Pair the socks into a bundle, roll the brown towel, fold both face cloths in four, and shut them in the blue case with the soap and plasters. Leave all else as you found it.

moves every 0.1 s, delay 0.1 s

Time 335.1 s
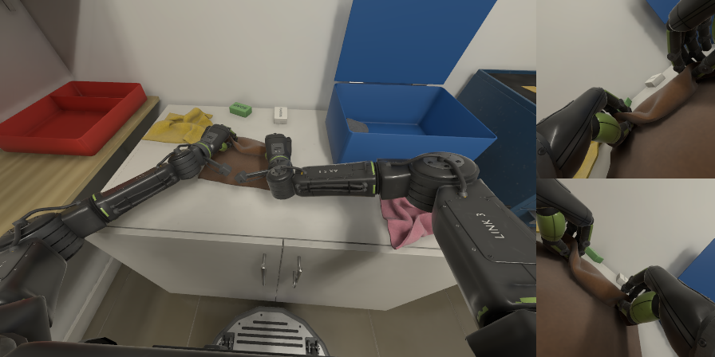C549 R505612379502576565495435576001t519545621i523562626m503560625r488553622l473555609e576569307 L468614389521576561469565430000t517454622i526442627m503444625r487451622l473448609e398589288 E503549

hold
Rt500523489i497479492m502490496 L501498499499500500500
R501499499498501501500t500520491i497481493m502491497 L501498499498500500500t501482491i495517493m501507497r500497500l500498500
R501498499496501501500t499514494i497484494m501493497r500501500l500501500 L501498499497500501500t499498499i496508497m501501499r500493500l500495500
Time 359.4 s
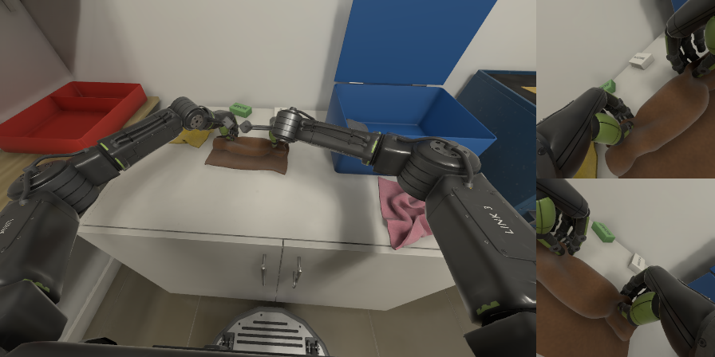C549 R506610388495597525501475597007t516540623i520563626m504562626r487557622l472557609e572563309 L468612396513597520464524410000t517456622i524442626m504441625r488448622l472446609e408571304 E503549

R500493496513500497500 L500493497513500497500
R499493495514501497500t503529485m500488495 L500494496513501497500
R499494493513502498500l500499500 L499494495513502497500t502473486
R499495491513502498500 L499495493513502497500
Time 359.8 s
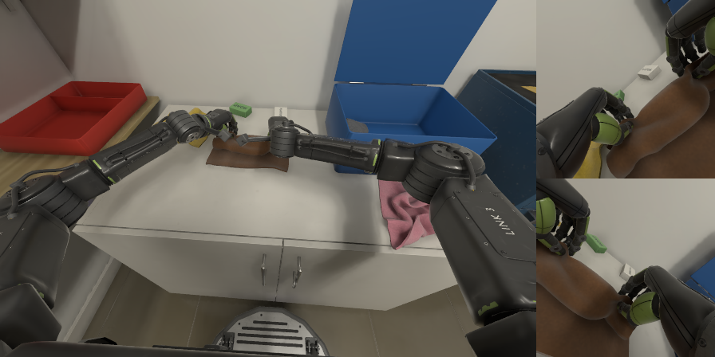C549 R506607387499590544500456590006t517540622i523562626m504561626r487556622l472556609e574564308 L468609395518590539465543417000t517456622i524442626m504441625r488448622l472446609e402576299 E503549

R499496490514501497500t502529485r500497500 L499495493514501497500i496521491
R498497488514500497500i496478491e499507499 L500497492514501497500m500511495r500501500l501501500
R498498485514500497500e499507499 L499498489515500497500
R497499482514500497500t503528486m502487494e497509499 L498499486515500497500
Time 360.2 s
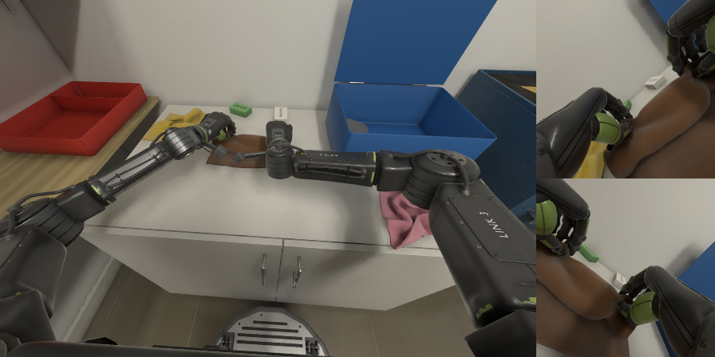C549 R505605384504579561499439579005t516542622i521563626m503562626r487555623l472555609e575568307 L467607393523580556466560428000t516455622i521441626m503441625r488448622l472447609e398584292 E503549

R496500481510500498500 L497501485510500498500
R496500482506500499500 L498501486505500499500
R497504482 L498503486
R497506482 L498505486
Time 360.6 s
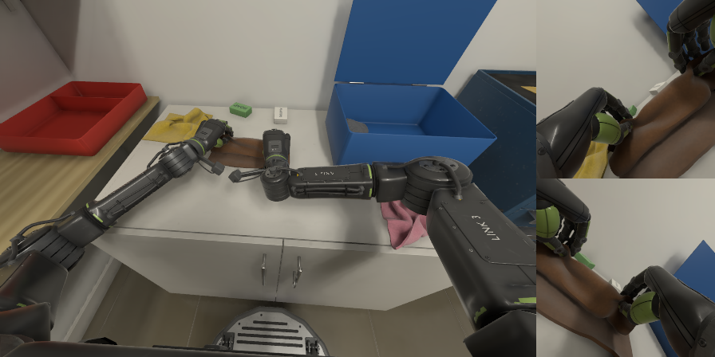C549 R504606377506570571497429571005t516543622i519563626m504562626r487555623l472555609e575571307 L466607387525572565467570436000t516455622i520441626m503441625r488449622l473447609e397594284 E503549

R497506484498500501500m501487494 L499506489499500500500
R498507488496500501500e498502500 L500507491497500501500
R499506492496501501500 L500506494496500501500
R499504494497501501500l500499500 L500503496497500501500
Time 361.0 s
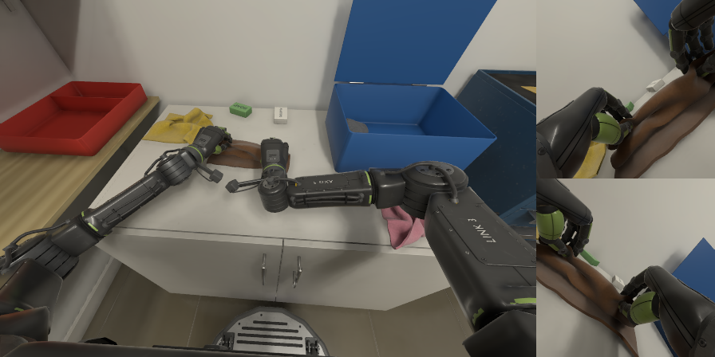C549 R502609371505573568498432573005t516542622i519563626m504562626r487555623l472555609e574573306 L466611383524574563467567434000t516455622i520441626m503441625r488449622l473447609e395596280 E503549

R500502496498500500500
L501500498499500500500
hold
hold
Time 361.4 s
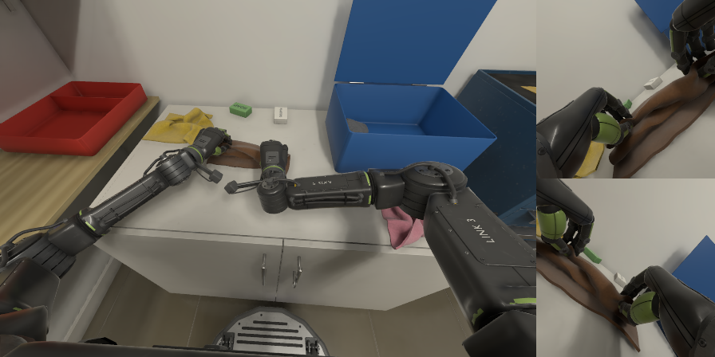C549 R502610370505575566498434575005t516542622i519563626m504562626r487555623l472555609e574573306 L465611382524575561467566432000t516455622i520441626m503441625r488449622l473447609e395595280 E503549

L500498497e498497501
R501499498 L500498495e497497499
R500499496 L499498493
R500499495 L499498491500499500500
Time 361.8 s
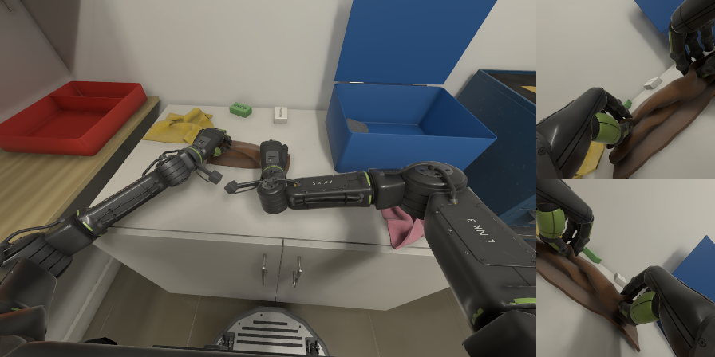C549 R502610369505575566498434575005t516542622i519563626m504562626r487555623l472555609e574574306 L465611381524575561467566432000t516455622i520441626m503441625r488449622l473447609e394594280 E503549

R500499495500499500500 L500499489
R500499495 L500500489499499500500
R500500496498499501500 L499500490499499501500
R500501496497499501500 L499502491498498501500
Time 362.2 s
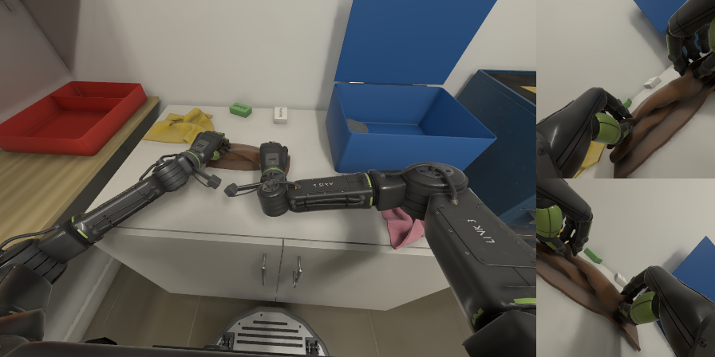C549 R502610368505575566498434575005t516542622i519563626m504562626r487555623l472554609e575574306 L465611377523576561468565431000t516455622i520441626m503441625r488449622l473447609e392595277 E503549

R501501497498499501500 L500502494
R501500497499499501500 L501501496498499500500
R501500498
R501500499499500500500
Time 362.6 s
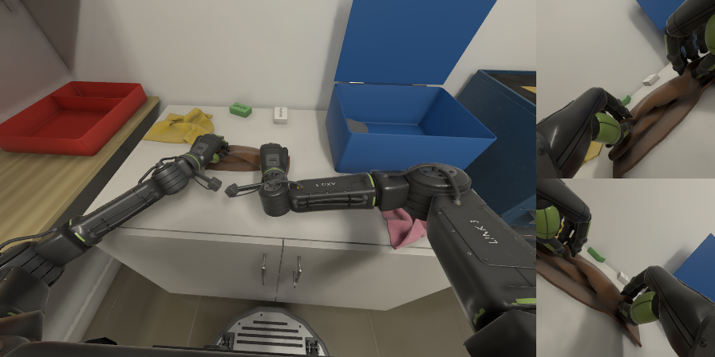C549 R501611367502577564497436577005t516542622i519563626m504562626r487555623l472554609e576574306 L464613375521578559469563429000t516455622i520441626m503441625r488449622l473447609e392595276 E503549

hold
hold
Rt503525488i501478492m501488495 L501499499499500501500m502511496
R501498499499500500500t503523489i501479492 Lt502481491i500517493m502508497r500499500l499498500
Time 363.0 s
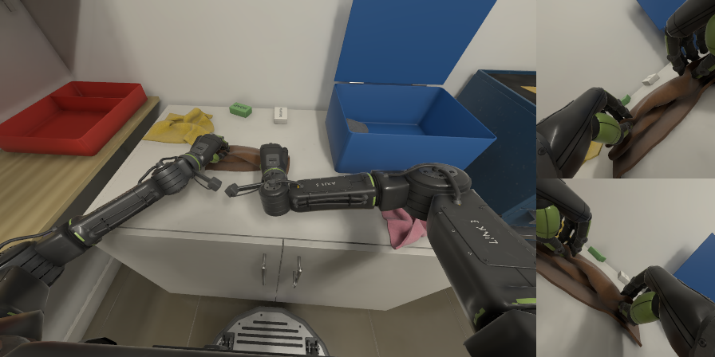C549 R501611367502577563497437577005t516542622i519563626m504562626r487555623l472554609e576574306 L464613375521578559469563429000t516455622i520441626m503441625r488449622l473447609e391595276 E503549

R501498499497500501500t501516493i501483494m501490496r501499499l500502500 L501498498497500501500t500497498i500508497m501504498r500495500l499495500
R501497498496500501500t499502499i500492497m500496498r501504499l500506500 L501498497495500501500t499511502i500498499m500497500r500489500l500491500
R501497498494500501500t498492502i500498499m500499499r501507499l500506500 L501497497494500501500t498513502i499497499m500497500r500493499l500492500
R501497498493500501500t498490502i500501499m500502499r500508499l499509500 L501496497493500501500t498513502i500495500m501496500r500493500l500493500
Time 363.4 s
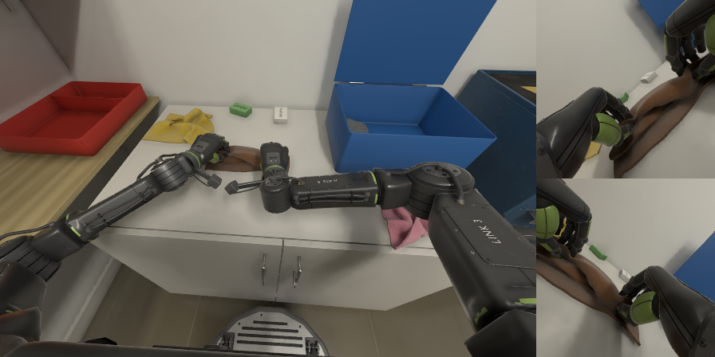C549 R501611366502580560497440580009t516538623i521562626m504562627r488558622l472558609e576573306 L464612374520581555468558425006t516461623i521441625m504440625r488441622l472440609e391593278 E503549

R500496497491500502500t498490500i500503499m501504498r500507500l500508500e502491502 L501496497491501502500t499512501i500494500m501495500r500495500l500494500
R500496496489500502500t499492499i500504499 L500496496489501502500t500511501i500495500m500495500r500494500l500494500
R501495496487500502500t499491499i500506499m500505499r500505500l501506500 L500495496488500503500t500506500i500496500m500495500r500494500l500494500
R501495495486500503500t500494500i500506500m500505500r500506500l500506500 L500494495486500503500t500503500i500495500m500495500r500494500l500494500
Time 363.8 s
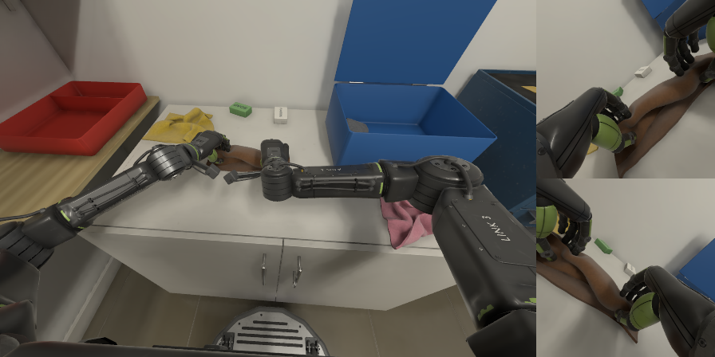C549 R501610365499588547499453588024t514526624i521566625m504566625r488566622l472567609e577570306 L464612372518589542466546418027t515476625i521434625m504434625r488434622l472432609e390586282 E503549

R501494495486501503500i500505501m500505501l500506500 L501494495485500503500i500496500m500495500r500495500l500495500e502480514
R501494496486501502500t501497501i500506501m500506501r500506500l500507500 L500493495486500503500t500503500i500495500m500495500r500495500l500495500
R500492497486500502500i500504500 L501492496486500503500t500504500i500495500m500495500r500495500l500495500
R500492497487500503500t500496500i500505500m500505500r500506500l500505500 L501492496486500503500t500504500i500495500m500496500r500496500l500496500
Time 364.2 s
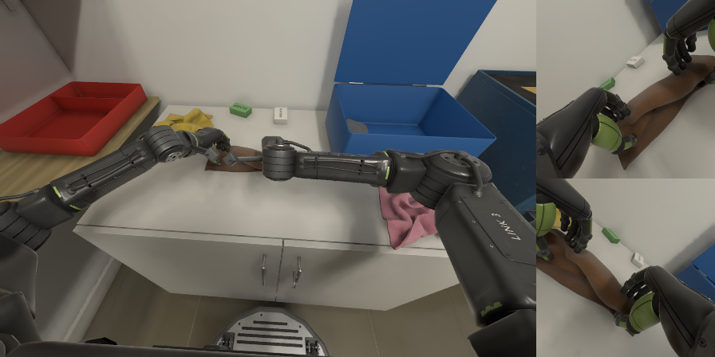C549 R501609362496596527501473596038t515520625i521573626m504573625r488573622l473576609e578567307 L463610370514596523465526410035t515478625i521428625m504428625r488427622l472425609e390579287 E503549

R501490498489500502500t500496500i500504500m500504500l500504500 L501490498489500502500t500505500i500495500m500495500r500495500l500495500
R502490500491500502500t500496500i500504500m500504500r500504500l500504500 L500489500491500502500t501505500i500496500m500496500r500496500l500496500
R501488501493500502500t500495500i500504500m500505500r500504500l500504500 L501488501493500502500t501506500i500495500m500495500r500495500l500495500
R502488502494500501500t500495500i500504500m500504500r500505500l500504500 L501487502494500501500i500496500m500496500r500496500l501496500
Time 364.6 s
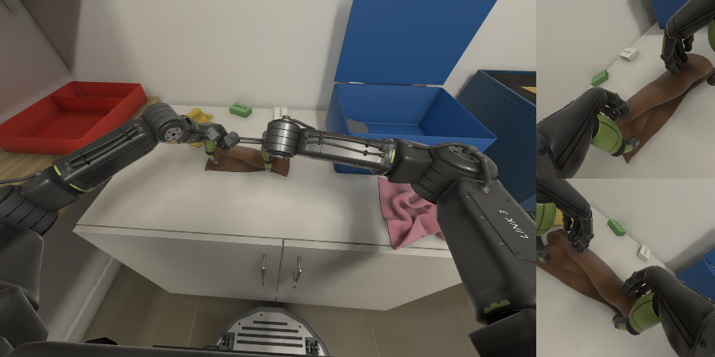C549 R501605361492599511501489599047t515516625i521578625m504578625r488578622l473581609e578564307 L463606369511599507464510407047t515484625i521422625m504422626r487422622l472420609e393574292 E503549

R502489503494500501500t500494500i500505500m500505500r500505500l500504500 L501488502494500501500t500505500i500495500m500495500r500495500l501495500
R502490503495500501500i500504500m500504500r500504500l500504500 L501490502495500501500t500505500i500496500m500496500r500495500l500496500
R501493503496500501500t500495500i500506500m500506500r500505500 L502493503496500501500t500506500i500494500m500494500r500494500l500497500
R501496503496500501500t500495500i500505500m500505500r500505500l500504499 L502496503496500501500t500505500l500496500
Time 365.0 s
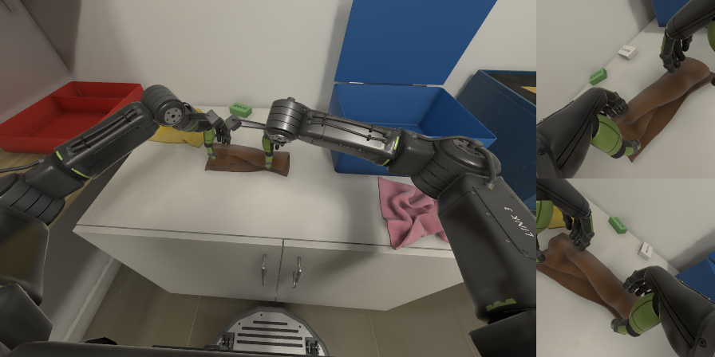C549 R501601362491600503501497600059t515510625i521584626m504584625r487584622l473587609e577561308 L463602370510600498464502407059t515490625i521416625m504416626r487415622l472413609e396571296 E503549

R502498503497500501500t501494500i500506500m500506500r500506500l500504499 L501497503496500501500t500506500i500494500m500494500r500495500
R502498503497500501500t501494500i500505500m500505500r500506500l500504499e499495501 L501498503497500501500t500506500i500495500m500495500r500495500l500495498
R502498504497500500500t500494500i500505500m500505500r500505500l500503499 L502498504497500501500t500506500i500495500m500494500r500494500l500494498
R501498505497500500500t500494500i500506500m500506500r500506500l500505498 L501498505497500501500t500506500i500494500m500494500r500494500l500493497
